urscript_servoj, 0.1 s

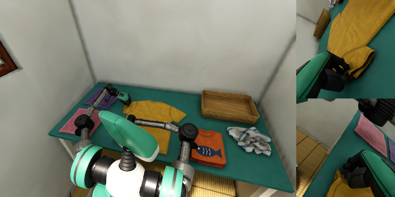R joints 123 10 -84 108 95 -61 10, 374 180 814, 0 -5 -100, -2 100 -5, 0, tips 15 56 116, 22 54 124, 4 53 123, -12 53 122, -28 55 110. L joints 112 44 -72 51 116 -81 -86, 726 282 817, 29 -5 -96, -4 100 -6, 0, tips 18 -49 119, 26 -58 125, 4 -53 122, -12 -54 122, -28 -56 109. Torso joints 55. Base. Camera -135 -209 1651, 74 25 -62, 30 -95 -4
servoj([2.1394, 0.1682, -1.4617, 1.8876, 1.6508, -1.0635, 0.1676]) # right
rq_move(255) # right
set_thumb([0.015, 0.056, 0.116]) # right
set_index([0.022, 0.054, 0.124]) # right
set_middle([0.004, 0.053, 0.123]) # right
set_ring([-0.012, 0.053, 0.122]) # right
set_little([-0.028, 0.055, 0.110]) # right
servoj([1.9623, 0.7617, -1.2534, 0.8915, 2.0313, -1.4087, -1.5017]) # left
rq_move(255) # left
set_thumb([0.018, -0.049, 0.119]) # left
set_index([0.026, -0.058, 0.125]) # left
set_middle([0.004, -0.053, 0.122]) # left
set_ring([-0.012, -0.054, 0.122]) # left
set_little([-0.028, -0.056, 0.109]) # left
set_torso([0.055])
set_base([0.000, 0.000, 0.0000])

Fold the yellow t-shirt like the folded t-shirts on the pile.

servoj([2.1398, 0.1675, -1.4591, 1.8848, 1.6514, -1.0661, 0.1654]) # right
set_thumb([0.015, 0.043, 0.124]) # right
set_index([0.021, 0.054, 0.126]) # right
set_middle([0.004, 0.052, 0.125]) # right
set_ring([-0.012, 0.047, 0.122]) # right
set_little([-0.028, 0.049, 0.110]) # right
servoj([1.9661, 0.7529, -1.2504, 0.8753, 2.0281, -1.4145, -1.5072]) # left
set_thumb([0.020, -0.075, 0.103]) # left
set_index([0.020, -0.036, 0.115]) # left
set_middle([0.004, -0.047, 0.120]) # left
set_ring([-0.012, -0.053, 0.122]) # left
set_little([-0.028, -0.054, 0.109]) # left
set_base([0.000, 0.000, 0.0003])
